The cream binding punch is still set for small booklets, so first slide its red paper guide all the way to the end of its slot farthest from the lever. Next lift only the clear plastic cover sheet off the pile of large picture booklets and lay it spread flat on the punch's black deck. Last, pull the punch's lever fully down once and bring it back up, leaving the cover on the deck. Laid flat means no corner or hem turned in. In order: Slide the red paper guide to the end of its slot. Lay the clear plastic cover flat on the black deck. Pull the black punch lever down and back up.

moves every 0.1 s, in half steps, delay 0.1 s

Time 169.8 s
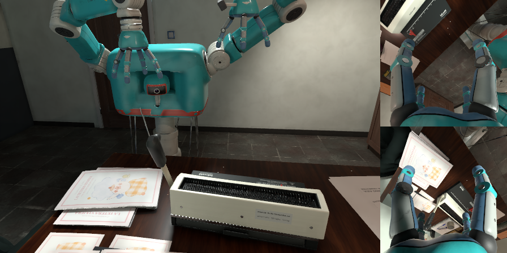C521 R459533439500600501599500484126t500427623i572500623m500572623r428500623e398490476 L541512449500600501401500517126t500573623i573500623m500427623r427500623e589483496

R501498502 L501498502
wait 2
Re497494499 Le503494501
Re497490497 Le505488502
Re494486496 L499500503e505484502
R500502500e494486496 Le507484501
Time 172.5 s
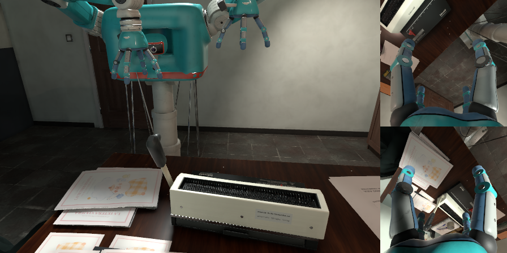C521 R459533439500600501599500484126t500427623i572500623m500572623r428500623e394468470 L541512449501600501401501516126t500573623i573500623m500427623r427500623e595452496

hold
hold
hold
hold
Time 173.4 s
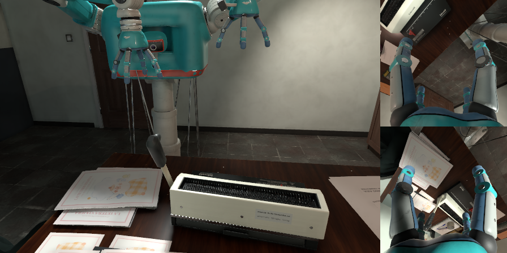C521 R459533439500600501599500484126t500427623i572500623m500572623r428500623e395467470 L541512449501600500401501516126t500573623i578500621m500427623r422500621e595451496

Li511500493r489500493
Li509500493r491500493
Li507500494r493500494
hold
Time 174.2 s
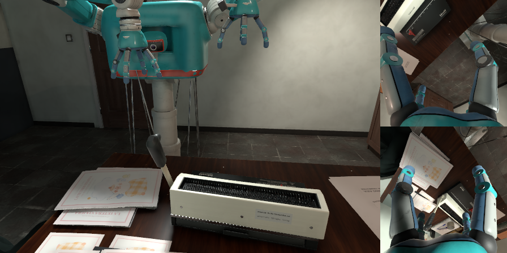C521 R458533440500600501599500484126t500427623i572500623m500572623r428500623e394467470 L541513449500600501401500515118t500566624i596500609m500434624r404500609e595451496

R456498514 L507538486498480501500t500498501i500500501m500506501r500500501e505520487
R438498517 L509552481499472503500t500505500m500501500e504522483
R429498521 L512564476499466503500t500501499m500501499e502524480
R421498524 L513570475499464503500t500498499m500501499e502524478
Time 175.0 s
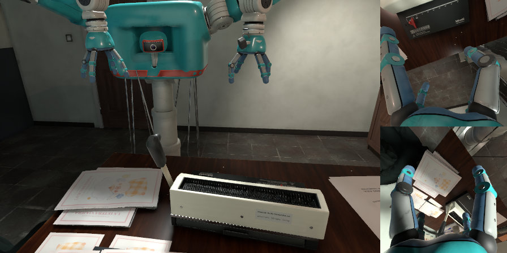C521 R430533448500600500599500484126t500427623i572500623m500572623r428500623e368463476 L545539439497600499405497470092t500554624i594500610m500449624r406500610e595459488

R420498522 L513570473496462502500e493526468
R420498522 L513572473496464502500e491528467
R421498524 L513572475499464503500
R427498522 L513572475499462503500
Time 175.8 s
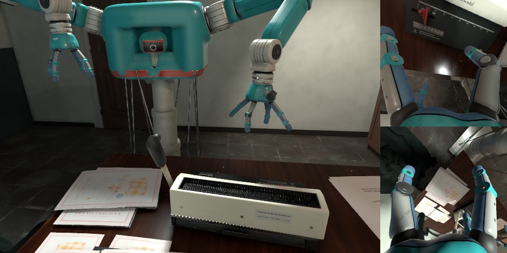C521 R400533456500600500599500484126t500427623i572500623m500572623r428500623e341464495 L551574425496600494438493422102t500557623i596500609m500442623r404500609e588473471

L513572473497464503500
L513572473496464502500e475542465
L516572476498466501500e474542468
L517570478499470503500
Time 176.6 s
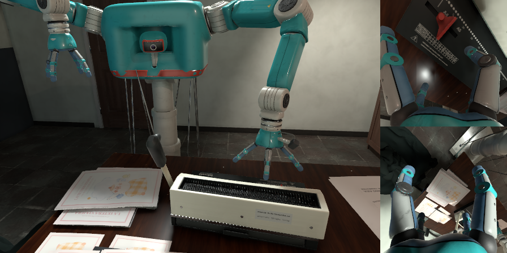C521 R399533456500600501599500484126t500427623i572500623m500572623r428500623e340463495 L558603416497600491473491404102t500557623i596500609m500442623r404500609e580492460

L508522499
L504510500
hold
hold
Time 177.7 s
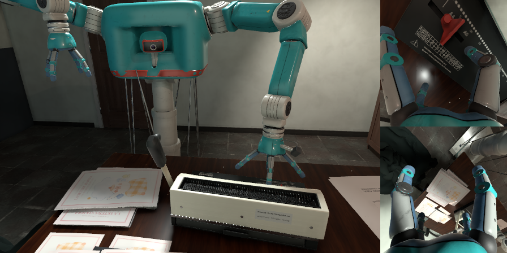C521 R399532456500600500599500484126t500427623i572500623m500572623r428500623e340463496 L559607416497600491473490404102t500557623i596500609m500442623r404500609e579496460

hold
L502498499
L504502498
L510506498
L517512495
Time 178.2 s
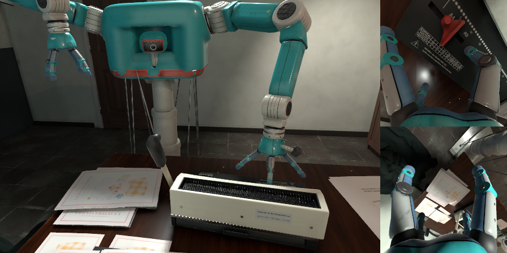C521 R399532456500600500599500484126t500427623i572500623m500572623r428500623e340463496 L559608415497600491473490404102t500557623i596500609m500442623r404500609e579497460

L523514493
L524510490499500498500
L527506491
L527500491
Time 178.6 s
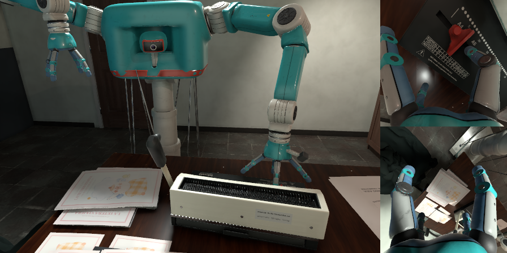C521 R399532456500600501599500484126t500427623i572500623m500572623r428500623e340463496 L564611414497600491473491404102t500557623i596500609m500442623r404500609e580501461

L530498494
L532496493
L532498493
L530498494
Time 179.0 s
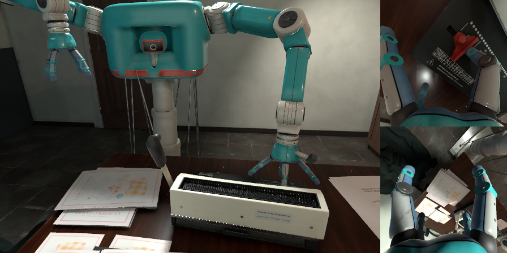C521 R399532456500600500599500484126t500427623i572500623m500572623r428500623e340463496 L569611412497600491473490404102t500557623i596500609m500442623r404500609e581503462

L526496496
L520496496t500501500
L516498496
L510498498
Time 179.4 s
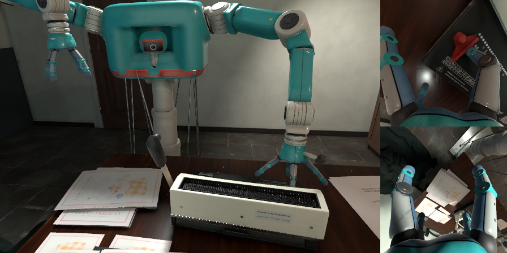C521 R399532456500600500599500484126t500427623i572500623m500572623r428500623e340463496 L574611410497600491473490404102t500558623i596500609m500442623r404500609e582504464

L506498500
hold
L506498500
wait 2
L501492502
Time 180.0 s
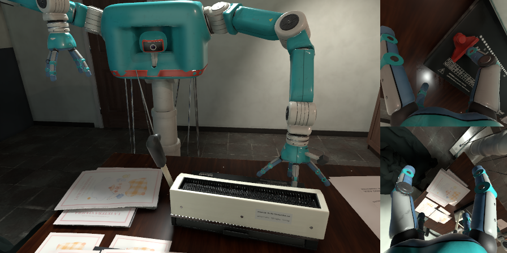C521 R399532456500600500599500484126t500427623i572500623m500572623r428500623e340463496 L575611410497600491472490404102t500557623i596500609m500442623r404500609e583505464

L493484505
L477476507
L457468511
L434464519
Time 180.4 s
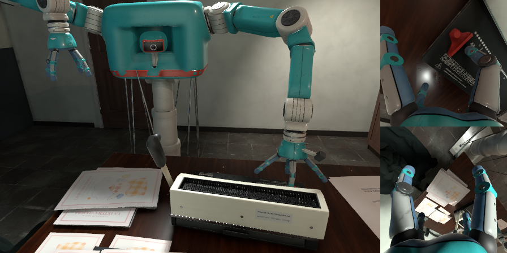C521 R399532456500600501599500484126t500427623i572500623m500572623r428500623e340463496 L572608411497600491473490404102t500558623i596500609m500442623r404500609e583502463

L419466525e481454480
Re502500499 L406472528501502502500e470460474
L396480532
L393488535503502501500
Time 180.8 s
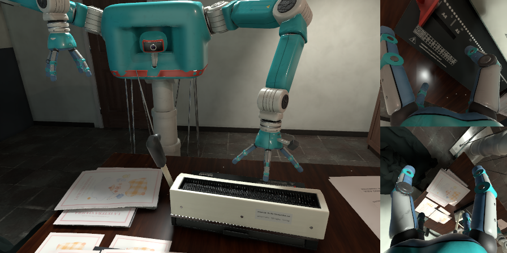C521 R399532456500600501599500484126t500427623i572500623m500572623r428500623e340463496 L554602416497599490472490404102t500558623i596500609m500442623r404500609e579492460

L393494535503504501500e465504478
L395496533e462514477
L395498535502504499500
L395498533
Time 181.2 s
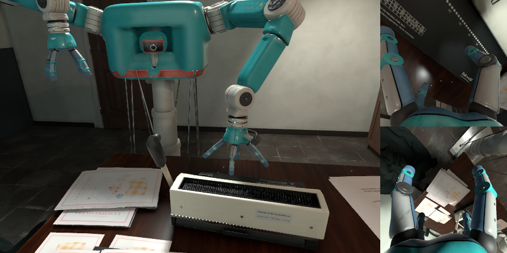C521 R399532456500600500599500484126t500427623i572500623m500572623r428500623e340463496 L531601423497600491470490405102t500558623i596500609m500442623r404500609e571491454

L393500535501504502500
L395498535501504502500e440516475
Re503496501 L395498535502504499500e425516477
L395498533502504499500e426518479
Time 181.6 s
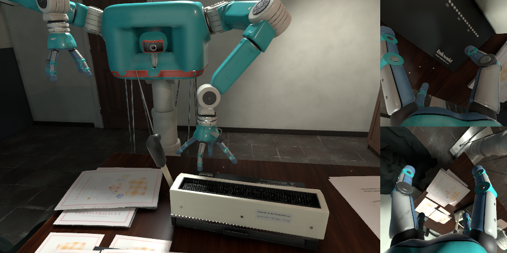C521 R399533456500600501599500484126t500427623i572500623m500572623r428500623e340463496 L508602430497600491467491406102t500558623i596500609m500442623r404500609e559495448

L394498531500504500500e421520483
L396504532500504500500e417524487
L395504528e414526492
L396510526500502500500e413534499
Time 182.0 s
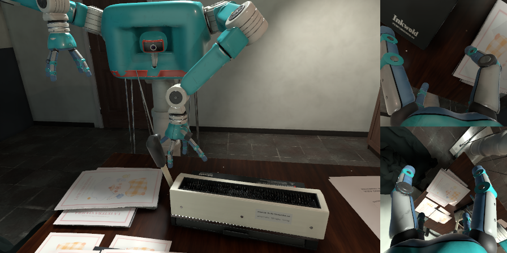C521 R399532456500600501599500484126t500427623i572500623m500572623r428500623e340463496 L485602437497600492465491407102t500558623i596500609m500442623r404500609e541499444

L395516524e412536506
L394520522e410540513
L397522519e409542520
L407526517
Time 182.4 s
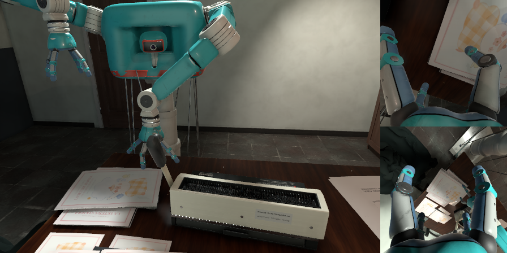C521 R399532456500600501599500484126t500427623i572500623m500572623r428500623e340462496 L462606441497600492464492407102t500558623i596500609m500442623r404500609e522507446

L419526514
L441524509
L462520507
L480514504
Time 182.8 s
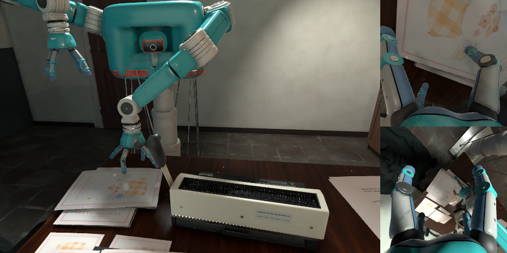C521 R399532456500600501599500484126t500427623i572500623m500572623r428500623e340462496 L446613444497600492464492407102t500558623i596500609m500442623r404500609e506515452

L493508503
L499504503
hold
hold
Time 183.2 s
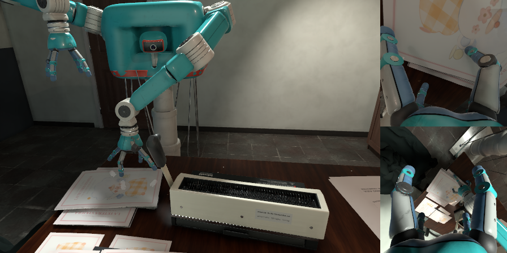C521 R399532456500600501599500484126t500427623i572500623m500572623r428500623e340462496 L445615444497600492464492407102t500558623i596500609m500442623r404500609e504518454

hold
L500498500
L498502496
L498506496
L498508496
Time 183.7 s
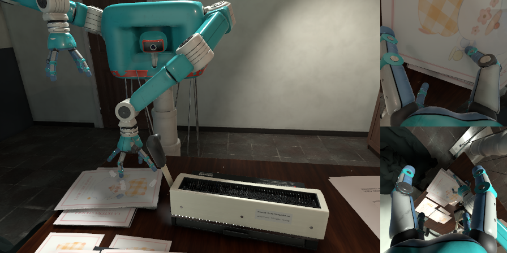C521 R399532456500600501599500484126t500427623i572500623m500572623r428500623e340462496 L444615444497600492464492407102t500558623i596500609m500442623r404500609e503518454

L499508498498502501500
L500506500
L501506502
L501508502
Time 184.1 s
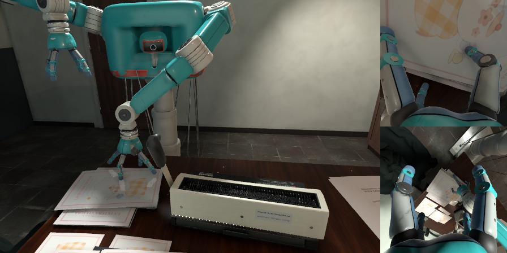C521 R399532456500600501599500484126t500427623i572500623m500572623r428500623e340462496 L444617443497600492463491407102t500558623i596500609m500442623r404500609e503520455

L500508500t500499500
L501496502
L501494502
hold
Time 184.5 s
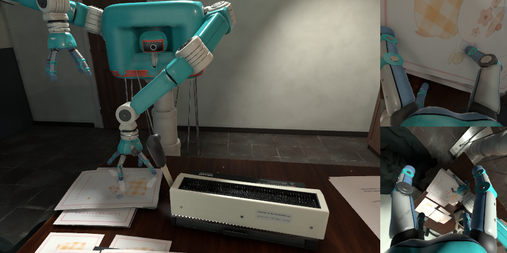C521 R399532456500600500599500484126t500427623i572500623m500572623r428500623e340462496 L444618443496600491463490408102t500558623i596500609m500442623r404500609e503520455

hold
hold
hold
L502500504500500500500m500501500
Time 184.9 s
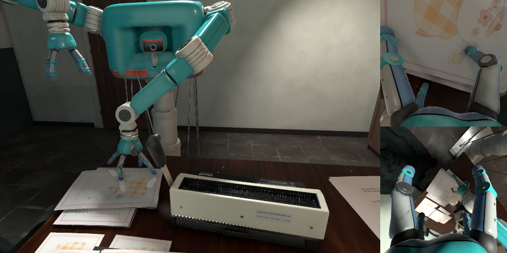C521 R399532456500600500599500484126t500427623i572500623m500572623r428500623e340462496 L444618443496600491463491408102t500558623i596500609m500442623r404500609e503521455

L503500507498500501500t500495501i498500502m500507501r502500502
L504500509496500502500t500496500i501500500m500503500r499500500
L502500510496500502500t500497500
L503500507496500502500t500494500i498500502m500506500r502500501
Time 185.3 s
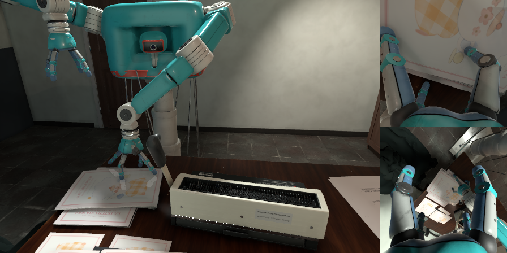C521 R399532456500600501599500484126t500427623i572500623m500572623r428500623e340462496 L445618444495599489463488408097t500556623i596500609m500446624r404500609e503520455

L503500507t500496500i500500499m500503499r500500499
L503500507498500501500t500496500i501500499m500504499
L503500507t500496500m500504499
L503498507498500501500m500505500
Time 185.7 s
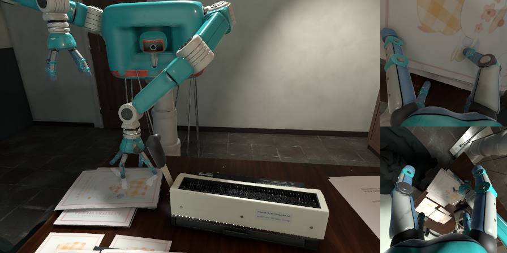C521 R399532456500600501599500484126t500427623i572500623m500572623r428500623e340462496 L445618445494599487463486408090t500554623i594500611m500451623r407500612e504520455

L503498507t500492500m500506500
L503498507t500498500m500504500r497500497
L503498507498500501500t500495501i499500500m500508500r499500499
L503498507t500494500i497500502m500509499r501500501
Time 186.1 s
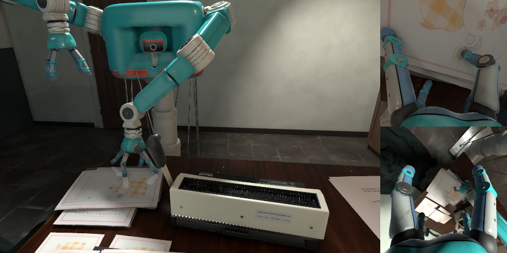C521 R399532456500600501599500484126t500427623i572500623m500572623r428500623e340462496 L445618446494599486464484408081t500550623i594500610m500456623r408500612e504519454

L503498507498500501500t500497500i502500498m500503500r496500496
L503498507498500501500t500490500m500502501
L503498507t500498500m500503500
L503498507498500501500t500494500i502500498m500510499r498500499
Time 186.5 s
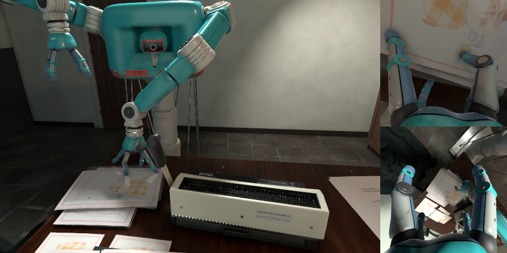C521 R399532456500600501599500484126t500427623i572500623m500572623r428500623e340462496 L446618447493598484464482409070t500545623i592500612m500461623r408500612e504519454

L504500509496500502500t500494500i504500497m500505500r496500496
L501500508496500502500m500500501
L501498508i503500497m500504499r499500499
L504498509498500501500t500493499i499500501m500509498r504500504
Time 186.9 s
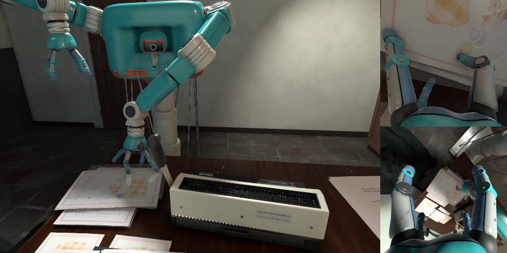C521 R399532456500600501599500484126t500427623i572500623m500572623r428500623e340462496 L446618448492598481464480409061t500541623i594500611m500466623r405500609e505519454

L503498507496500502500i496500503
L503498507494500502500t500494499i496500503m500507499r505500504
L504498509494500502500t500494499i496500503m500506499r505500504
L503498507496500502500i495500503m500505499r505500503
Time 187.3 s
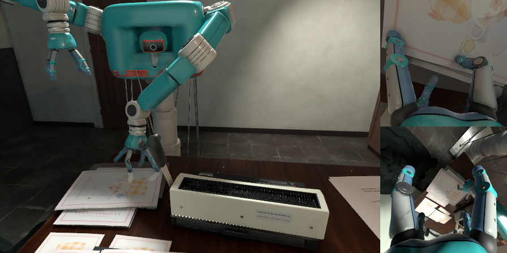C521 R399532456500600501599500484126t500427623i572500623m500572623r428500623e340462496 L447618450491597478464476410047t500535622i590500614m500475621r410500614e505519454

L501498508496500502500t500495499i495500503m500505499r505500503
Lt500496500i496500503r503500502
Lt500496500i495500503m500504500r505500503
Lr505500503
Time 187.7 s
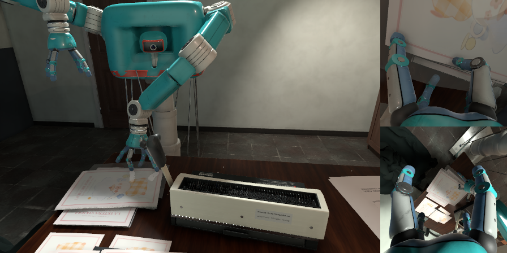C521 R399532456500600501599500484126t500427623i572500623m500572623r428500623e340462496 L447618451490596476465474410038t500530622i586500617m500480620r414500617e506519454

Lt500496500i499500501m500504500r504500502
Lt500496499i497500501r503500501
L501498502498500501500t500496499i498500501m500504499r503500501
L503496503493500503500t500496499i499500500m500504499
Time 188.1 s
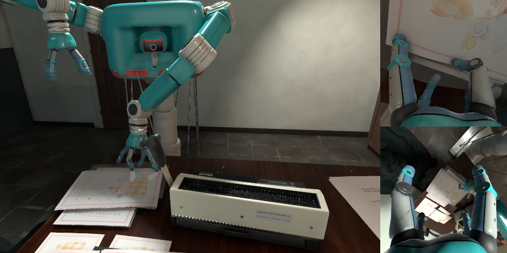C521 R399532456500600500599500484126t500427623i572500623m500572623r428500623e340462496 L447618451490596475464474410032t500527622i584500618m500482621r419500619e505519454

L503492503487500505500i496500502m500504499e497496499
L502490504482498508500m500504499
L500490504480500508500t500498500i496500502
L502490506480500508500m500503500
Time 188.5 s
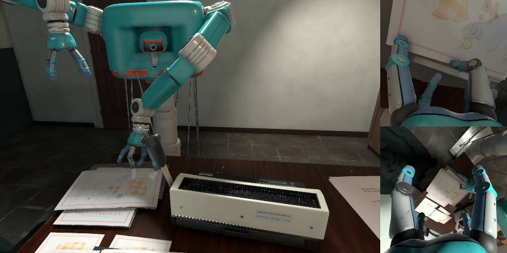C521 R399532456500600501599500484126t500427623i572500623m500572623r428500623e340462496 L447617451486593465466462414025t500524621i581500619m500486620r421500620e505519454

L504490505478500509500t500498500
L502490506478500509500t500498500m500502500
L500490506482498508500r499500500e494510507
L500492504483498505500t500499502i517500489m500499503r483500489e492510508
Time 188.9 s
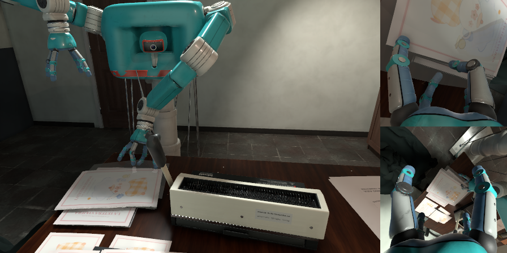C521 R399532456500600501599500484126t500427623i572500623m500572623r428500623e340462496 L448615451480585451469447421021t500522621i580500620m500488620r421500620e507521454

L501494502483500505500t500499502e494510507
L503494503487500505500t500498501m500500502
L502492504491500504500t500496501m500504501
L501494502493500503500t500495500r498500498
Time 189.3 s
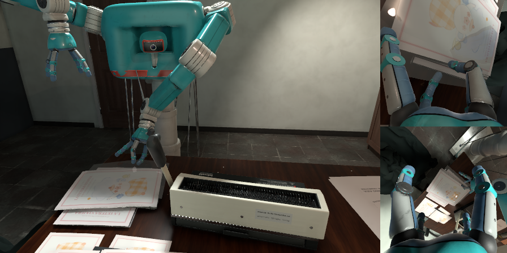C521 R399532456500600501599500484126t500427623i572500623m500572623r428500623e340463496 L448614451477578442472437427020t500520623i595500609m500487623r405500610e505523455

L501496502494500502500t500495500m500505500
L501496502496500502500t500494500m500506500
L501494502t500495500m500506500
Lt500495500m500506500
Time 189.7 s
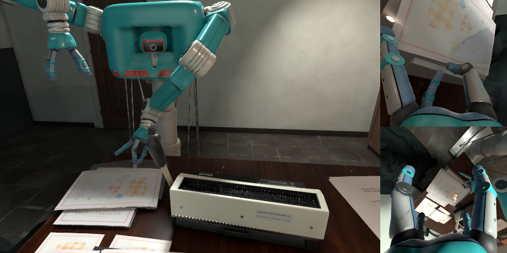C521 R399532456500600501599500484126t500427623i572500623m500572623r428500623e340462496 L448613452476575439473434430008t500514623i596500609m500492624r404500609e505524456

Lt500495500m500508501
Lt500495500m500508501
Lt500494499
Lt500494500
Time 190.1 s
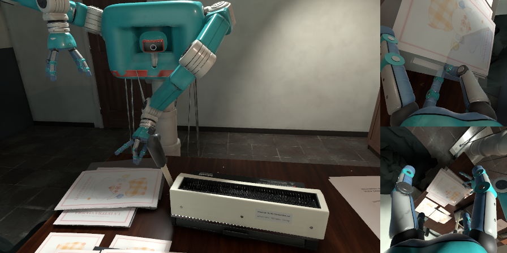C521 R399532456500600501599500484126t500427623i572500623m500572623r428500623e340462496 L448613452476575439473434430000t500509624i596500609m500496627r404500608e505524456

Lt500493499m500504498
Lt500494497i499500501m500510496r501500501
Lt500491494i496500504m500517492r505500504
Lt500491494i495500504
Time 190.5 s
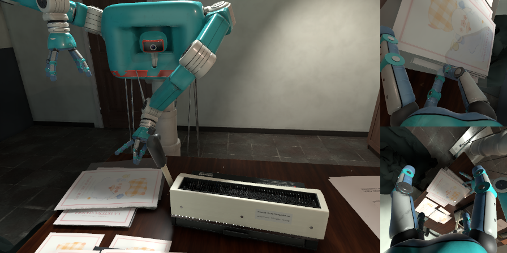C521 R399532456500600501599500484126t500427623i572500623m500572623r428500623e340462496 L448613452476575439473434430000t500508625i596500609m500496627r404500609e505524456

Li495500504r505500504
Li495500504r505500504
Li497500502r505500504
Lt500488494m500518491r506500504
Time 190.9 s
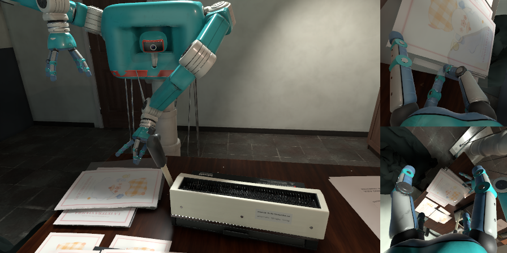C521 R399532456500600501599500484126t500427623i572500623m500572623r428500623e340462496 L448613452476575439473434430000t500509625i588500616m500497627r410500614e505524456

L499496503t500481488i501500499m500530480r505500503
Lt500473480i502500498m500542465r505500503
L501492502t500471477i502500499m500543461r506500503
L501492502i501500499m500542462r506500503
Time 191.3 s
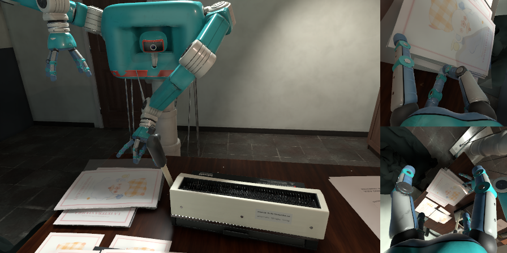C521 R399532456500600501599500484126t500427623i572500623m500572623r428500623e340462496 L448613452476575439473434430000t500508624i584500618m500500625r416500618e505524456

L500486500m500541462r506500503
L500482500m500541462r505500502
L500486500i497500502m500541462r504500502
Li495500503m500541462
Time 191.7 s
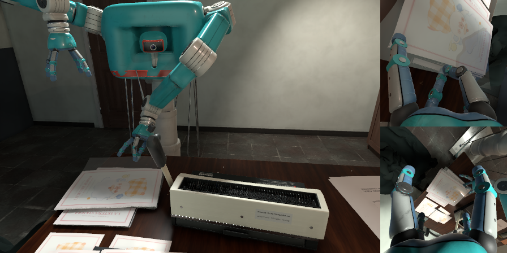C521 R399532456500600501599500484126t500427623i572500623m500572623r428500623e340462496 L448610452476575439473434430000t500508624i585500617m500500625r423500621e506522455

L501496502m500541462
Li498500501m500541462
Li499500500m500541462
Li499500500m500541462
Li498500501m500541462
L499494503i497500501m500541462
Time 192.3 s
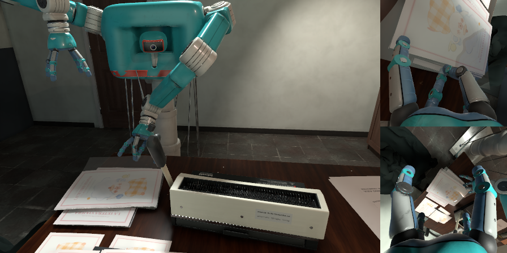C521 R399532456500600501599500484126t500427623i572500623m500572623r428500623e340462496 L448610452476575439473434430000t500508624i580500620m500500625r425500622e506522455

L501490502i497500502m500541462
L502480499i497500501m500541462
L502468499m500541462
L508452499500502500500m500541462e504462483
